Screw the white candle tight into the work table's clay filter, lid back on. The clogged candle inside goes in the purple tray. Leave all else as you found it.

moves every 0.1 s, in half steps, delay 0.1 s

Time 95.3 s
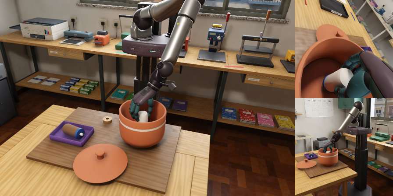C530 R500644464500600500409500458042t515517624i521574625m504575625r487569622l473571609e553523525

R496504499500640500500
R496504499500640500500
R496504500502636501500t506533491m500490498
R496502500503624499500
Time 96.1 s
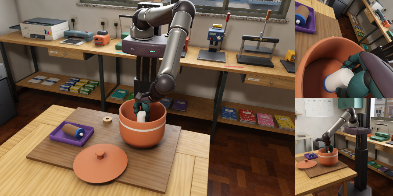C530 R499644464499600500443500582042t512519624i521575625m503576626r487569622l473571609e540537509

R497502503500544500500
hold
R497502501499514497500t512532491i498481495
hold
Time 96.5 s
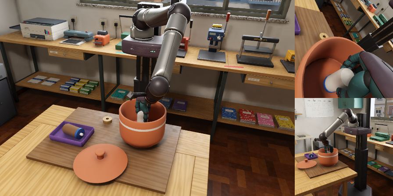C530 R499644464499600501463499593042t510519624i522575625m504577626r487569622l473571609e535539505

R499502502t515532491
hold
Rt513529493i498483496m500488497
Rt507513498i499492499m500495499
Rt500499500i500501500m500501500
Rt500498500i500503500m500502500r500503500l500503500
Rt500496500i500504500m500504500r500505500l500505500
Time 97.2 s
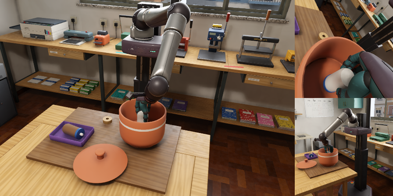C530 R499644464500600500463500593044t510518624i522576626m504578626r487569622l473571609e534539505

Rt503489500i499510500m500510500r500512500l500515500
Rt504491500i499510500r500512500
Rt504495500i499504499m500502499r500510500
Rt503500500i500499499
